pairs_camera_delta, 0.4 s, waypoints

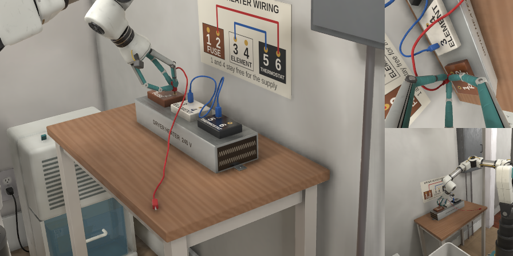R -59 -120 1783, 56 54 63, -80 16 57, 7, tips 0 -12 198, 5 3 198, -10 6 199. Camera 719, -6 -92 -40

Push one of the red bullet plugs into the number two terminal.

position x=+0 y=+1 z=+0 rotation rx=-0.8 ry=-0.3 rz=+0.8 grip=+9 thumb thumb_x=-1 thumb_y=+24 thumb_z=-10 index index_x=-21 index_y=-13 index_z=-10 middle middle_x=+29 middle_y=-24 middle_z=-17
